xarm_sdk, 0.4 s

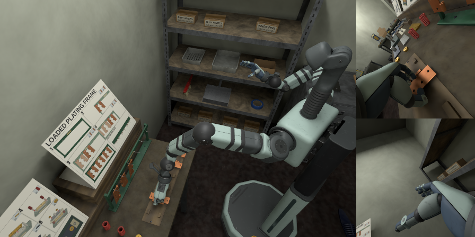R 479 -177 335, 38 91 17, 83 -41 37, 81, tips 13 -10 103, 18 89 104, 3 90 105, -11 90 102. L 353 609 11, 2 1 -100, 50 -87 0, 16, tips 14 -19 91, 15 -58 91, 5 -36 56, -8 -34 50. Base. Camera -71 869 1103, 50 -47 -73, -68 -73 -1
right.set_servo_cartesian([479.0, -176.8, 334.9, 64.8, -65.9, -179.2])
right.set_gripper_position(850)
right.move_thumb(12.5, -10.3, 103.3)
right.move_index(17.8, 89.0, 104.3)
right.move_middle(3.3, 89.6, 105.3)
right.move_ring(-10.6, 89.9, 102.2)
left.set_servo_cartesian([353.0, 608.6, 10.6, 179.9, -1.5, 29.9])
left.set_gripper_position(169)
left.move_thumb(14.2, -18.7, 90.7)
left.move_index(14.8, -58.2, 91.5)
left.move_middle(5.2, -36.5, 56.4)
left.move_ring(-8.4, -34.4, 50.5)
base.move(0.0, 0.0, 0.0)

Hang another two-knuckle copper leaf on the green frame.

right.set_servo_cartesian([479.5, -175.7, 335.0, 64.9, -65.9, -179.3])
left.set_servo_cartesian([355.4, 607.2, 23.4, 180.1, -2.4, 29.8])
left.set_gripper_position(14)
left.move_thumb(14.4, -21.3, 89.9)
left.move_index(15.3, -54.0, 90.6)
left.move_middle(5.2, -36.4, 56.1)
left.move_ring(-8.4, -34.8, 50.1)
base.move(0.0, 0.2, 0.0)
